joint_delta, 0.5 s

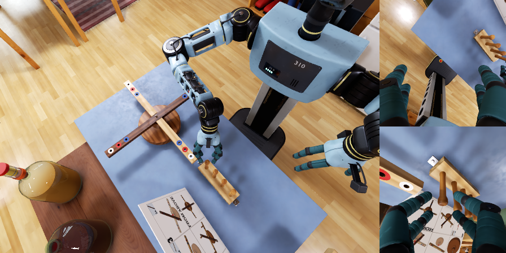R joints 75 37 -80 111 61 -70 -53, 507 -31 133, 40 30 -87, -61 80 0, 34, tips 19 -25 131, 19 25 131, -19 25 131, -19 -25 131. L joints 118 66 -83 117 -63 113 4, 361 259 341, 0 0 -100, 60 -80 0, 112, tips 19 66 131, 19 -66 131, -19 -66 131, -19 66 131. Torso joints 655. Base. Camera 698 104 910, -28 -32 -90, -67 74 -5

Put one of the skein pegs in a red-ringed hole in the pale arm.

R473501483494467526504490t500505500i500495500m500495500r500505500 B500500500
